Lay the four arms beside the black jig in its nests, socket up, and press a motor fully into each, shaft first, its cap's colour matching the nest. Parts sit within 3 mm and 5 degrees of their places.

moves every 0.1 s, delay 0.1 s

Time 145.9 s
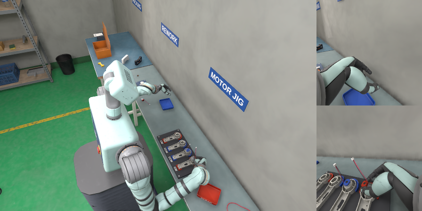C544 R555756403457557570589516542008t513523604i513551605m506537554e491751332 L521729522579561492489501401018t512482605i513439606m505463562e416732507

R497501495512505491500i501494498e477501494
R496500497506509492500t500506499e477501496
R497500499501503495500e495498488
R499500500497495498500
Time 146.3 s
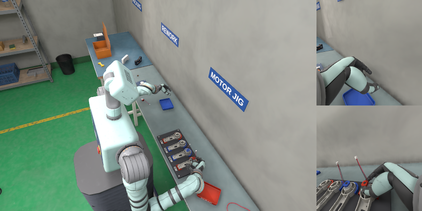C544 R554757401469550581593499536008t513524604i513552605m506537555e481752329 L521729522579561492489501401018t512482605i513439606m505463562e416732507

R501501499
R500501499499500500500
R499501499499502500500t498508498i501494498
Rt498509498i501492498m500500499
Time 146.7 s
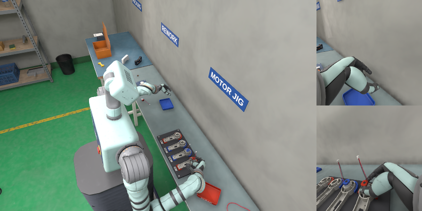C544 R555757401467553578592499540008t514523605i513551605m506537555e484751326 L522729521579561492489501401018t512482605i513439606m505463562e416732507

Rt498511497i501491497
Rt499512497i502490497
Rt499513496i502488496m500501499
R499500499t499514496
hold
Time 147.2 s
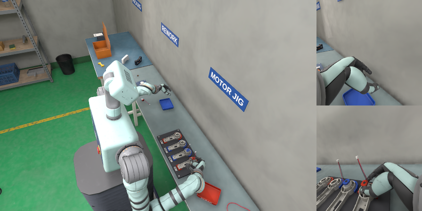C544 R555757401467553578592499539008t514524605i514550605m506537553e484751326 L521729522579561492489501401018t512482605i513439606m505463562e416732507

hold
Rt499510497i501491497
Rt500503499i501497499
Rt500499500i500501500
Rt500499500i500501500
Rt500498500i500502500
Rt500498500i500502500
Rt500495500i500506500m500500501
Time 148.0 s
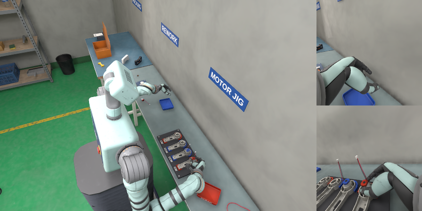C544 R555757401467553578592499539011t514522604i513553605m506538553e483751326 L521729522579561492489501401018t512482605i513439606m505463562e416732507

Rt499496500i499506500m500499504
Ri499506500m500500505
Rt499499500m500500505
Rm500500505
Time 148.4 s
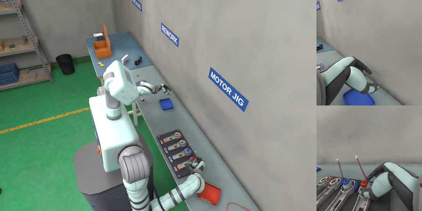C544 R555757401467553578592499539018t513518604i513559605m506538557e483751326 L521729522579561492489501401018t512482605i513439606m505463562e416732507

hold
Rm500499503
hold
hold
R502493492 L493499506502501503500t500501500i499499500
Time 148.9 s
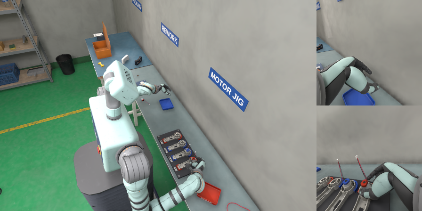C544 R555757401467553578592499539019t513517604i513561605m506537562e483751326 L521729522579561492489501401018t512482605i513439606m505463562e416732507

R506487485 L486500514504503508500
R508482479500501500500 L477500523505505513500i500499500
R512479475500504500500 L470501531507507517500e472459523
R519477473499513500500 L465502538509508520500
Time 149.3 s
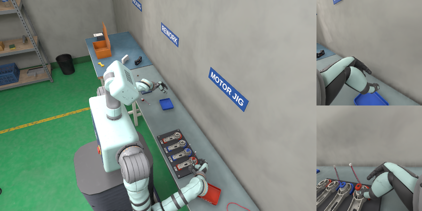C544 R558752394468553578593499538019t513517604i513561605m506537562e486749321 L514730529568573492483505402019t512483605i513438606m505463562e410725511

R525475474498523501500e498500501 L462503542510509522500
R529475477497530501500e497506514 L461503543510509522500
R531475479496534500500e500508525 L461503543510508522500
R532476479496535500500e506509533 L461504542510508522500
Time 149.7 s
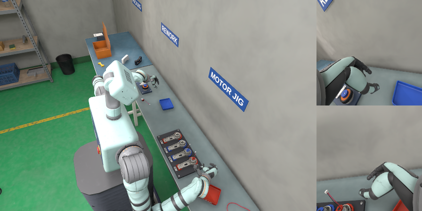C544 R570742383497556583600501503019t513518604i513561605m506537562e486749320 L496733548540591496467511406020t512483605i513438606m505463562e398704519

R532476479496535501500e514506531 L461504541510508522500
R528478482497531501500e518503524 L461504541510508521500
R523481485498526500500e519500518 L461504541510508520500
R516487489498519499500e516500511 L460504541510508520500
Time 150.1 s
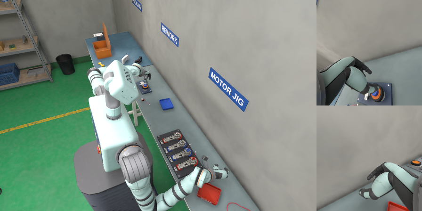C544 R585732375534560572590502456018t513518604i513561605m506537562e492751332 L478736568510599507452511413020t512483605i513438606m505463562e392690520

R509492493498511500500e511499505 L460504541510508520500
R505495496499506500500e507499504 L460505540511508520500
R502497498e503500503 L460505540511509519500
R500498499500501500500e501500502 L461506541511509519500
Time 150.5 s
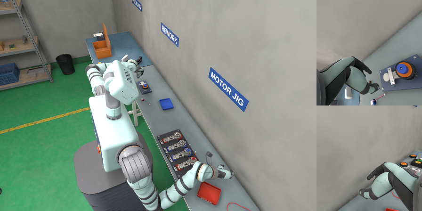C544 R589730372545562565582500443018t513518604i513561605m506537562e497750335 L460739587482596522438507422020t512483605i513438606m505463562e391683521

L462507539512509518500
R500499499 L467511533510507515500
L474516525508505512500
L486516513505503507500
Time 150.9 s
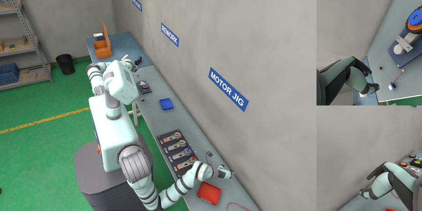C544 R589729372545562565582500443018t513518604i513561605m506537562e497750335 L444743604463585539428501430020t512483605i513438606m505463562e393682521

L496514503
L499509499
L500504498
L500500498
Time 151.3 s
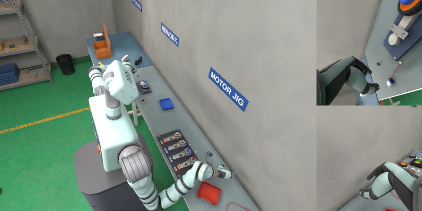C544 R589729372545562565582500443018t513518604i513561605m506537562e497750335 L441749606461582542427500431020t512483605i513438606m505463562e394687522

hold
hold
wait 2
L498507500500501500500
L495517501
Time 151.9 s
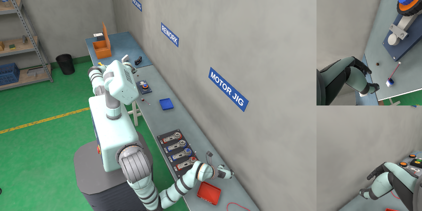C544 R589729372545562565582500443018t513518604i513561605m506537562e497750335 L441749606461582542427500432020t512483605i513438606m505463562e394688521

L493524503500501500500
L492527504
L492524505
L492518506
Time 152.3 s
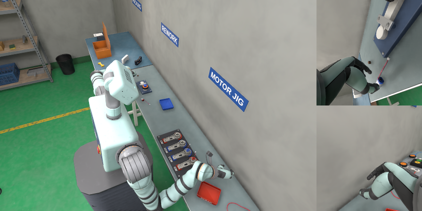C544 R589729372545562565582500443018t513518604i513561605m506537562e497750335 L438761608461582542426500432020t512483605i513438606m505463562e396695521

L493512505
L495508503
L498503501
L499499500
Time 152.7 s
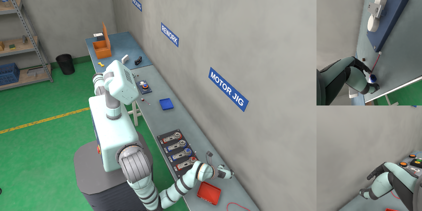C544 R589729372545562565582500443018t513518604i513561605m506537562e497750335 L436767611461582542426500433019t512483605i513438606m505463562e399700521

hold
L499499499
Lt501497500i500504500
Lt501494500i500506500
hold
Lt500495500i500507500
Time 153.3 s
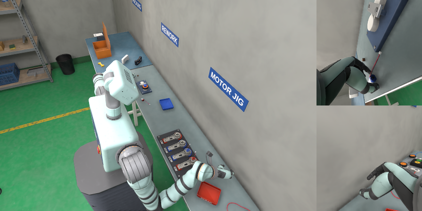C544 R589729372545562565582500443018t513518604i513561605m506537562e497750335 L436767611462582542426500433017t513481605i513439606m505463562e399700521

Lt500495500i500508500
Lt500495500i500508500
Lt500495500i501509499
Lt500497500i501511499
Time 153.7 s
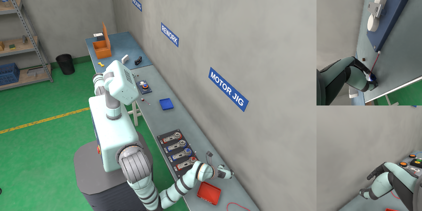C544 R589729372545562565582500443018t513518604i513561605m506537562e497750335 L436767611461582542426500433009t512476605i512444607m505463562e399700521

Lt501495498i502510497
Lt501490496i502515495m500500498
Lt501485495i503518493m500500497
Li503516494
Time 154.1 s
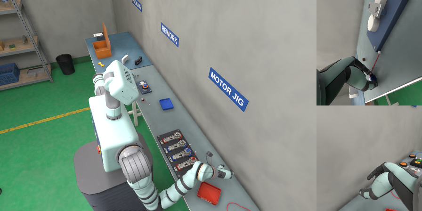C544 R589729372545562565582500443018t513518604i513561605m506537562e497750335 L436767611461582542426500433007t513475605i513448606m505463562e399700521

Lm500500497
hold
Lt502485495m500500497
L499498498
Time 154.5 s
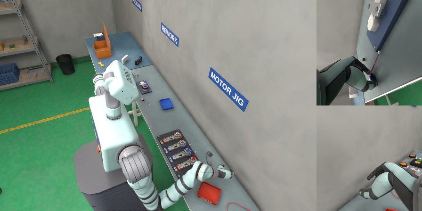C544 R589729372545562565582500443018t513518604i513561605m506537562e497750335 L436767611461582542426500433007t512475604i513448606m505463558e399700521

L500490498
L502479495t501486496m500500498
L506471486498500498500t501490497i502512496m500500498
L511468474495501495500t501494499i501508498m500500498
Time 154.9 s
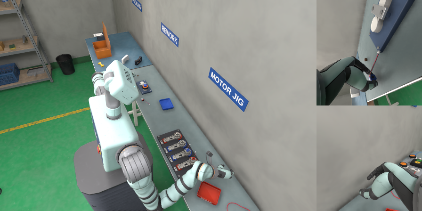C544 R589729373545562565582500443018t513518604i513561605m506537562e497750335 L436763610461582542426500433007t513475604i513448606m505463556e397697521

L517475460492501491500t501492498i501510497m500500498
L522484449489500488500t501489497i501511497
L524488445488500487500t501487496i501512496
L524490444488501487500t501486496i501513496
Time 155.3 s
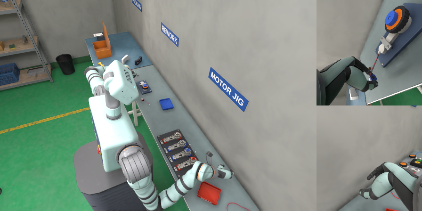C544 R589729372545562565582500443018t513518604i513561605m506537562e497750335 L444753594472590533426502433008t513476605i513448606m505463554e388686519

L524490444487501487500t501485495i502515495m500499499
L524490444487501488500t502484495
L526491445487501488500
L528491446486501488500t501485496
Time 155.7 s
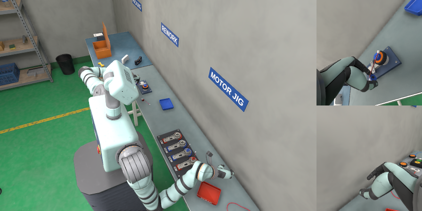C544 R589729372545562565582500443018t513518604i513561605m506537562e497750335 L455750569490598516425503433007t513475604i513448606m505462553e381683514

L528491446486501488500
L530491447486501489500
L531492448485501490500
L533493449485502490500
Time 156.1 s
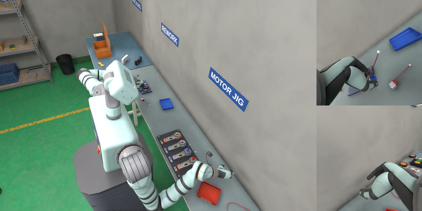C544 R589729372545562565582500443018t513518604i513561605m506537562e497750335 L469747546507600497425503434007t513475605i513448606m505462553e379686512

L534493449485502490500
L535494450484502490500
L536495450484503491500e520521509
L536495450484503492500
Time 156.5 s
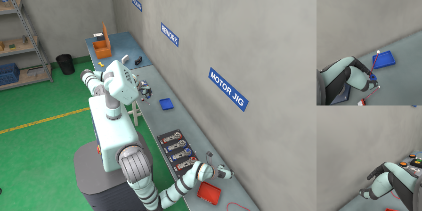C544 R589729372545562565582500443018t513518604i513561605m506537562e497750335 L484745523520595475424499435007t513475605i513448606m505462553e384691515

L536495450484504493500
L535495450485504494500
L534496449485504494500
L534497448485504495500e535541497
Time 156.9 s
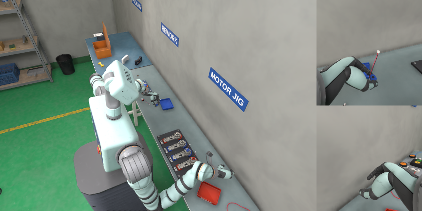C544 R589729372545562565582500443018t513518604i513561605m506537562e497750335 L500743501527584453420492440007t513475605i513448606m505462553e396702519

L534498447485505496500e538543493
L533498447485505496500
L532499447485505497500
L532499446486506497500
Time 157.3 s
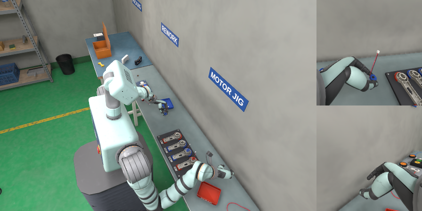C544 R589729372545562565582500443018t513518604i513561605m506537562e497750335 L515743478528570434416485448007t513475605i513448606m505462553e412719516

L532499446486507497500
L532499446486506498500
L531500446486506498500
L530502447487506498500e539524469
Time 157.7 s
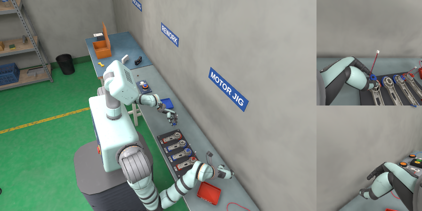C544 R589729372545562565582500443018t513518604i513561605m506537562e497750335 L529743455524553419411478460007t513475605i513448606m505462553e430732508

L525511457489505499500e528521469
L518519468492503499500e517515475
L508519483496501499500e506508485
L502515494e500504493
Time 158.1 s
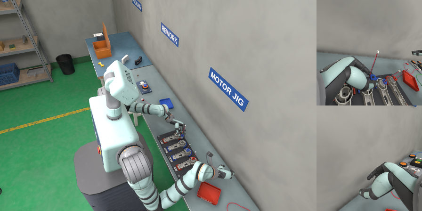C544 R590729372545562565582500443018t513518604i513561605m506537562e497750335 L539747436518539410408473470007t513475605i513448606m505462553e443741496

L500509499t500487496i502513496e499502497
L499504500t500492497i502509497e499502498
L499501500t500492498i501508498m500501501
hold
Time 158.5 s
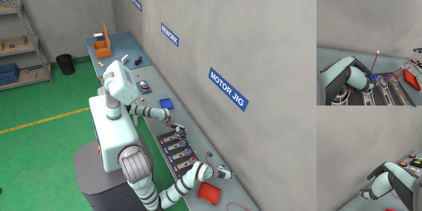C544 R589729372545562565582500443018t513518604i513561605m506537562e497750335 L540752435518537409408474471008t513475605i513448606m505462553e442742494

hold
Lm500500501
hold
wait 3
L498499501
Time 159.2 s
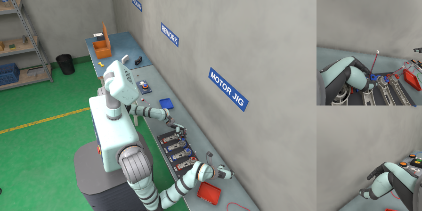C544 R589729372545562565582500443018t513518604i513561605m506537562e497750335 L540752435518538409408474471008t513475605i513448606m505463554e442742494

hold
hold
hold
L500504501500500499500
L501509502
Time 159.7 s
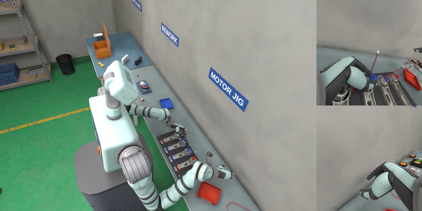C544 R589729372545562565582500443018t513518604i513561605m506537562e497750335 L540753435518538409408474471008t513475605i513448606m505463554e442742494

L500508501
L499505500
L500502501501499500500
L500500502501498500500
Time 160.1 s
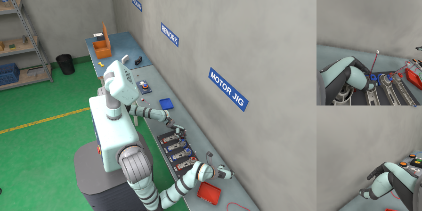C544 R589729372545562565582500443018t513518604i513561605m506537562e497750335 L540756435518537409408474471008t513475605i513448606m505463554e441742494

L500498503501498501500
L500498502503498501500
L499498500510498498500
L498497497516498494500
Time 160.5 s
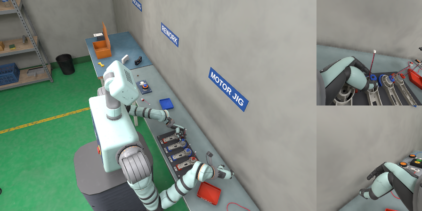C544 R589729372545562565582500443018t513518604i513561605m506537562e497750335 L541757436521540411409474468008t513475605i513448606m505463554e441743493

L497497496518497492500
L497498496517498491500
L498499497511505490500
L498500498505509492500
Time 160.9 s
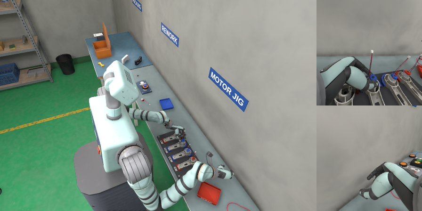C544 R589729372545562565582500443018t513518604i513561605m506537562e497750335 L540757435529558424408493460008t514475605i513448606m505463554e439746487

L498501500500502496500t499491497
L498501500497495498500t498489497i502510497
L498501500t498488496i502512496m500500499
L499502500499500500500t498487496i502513496
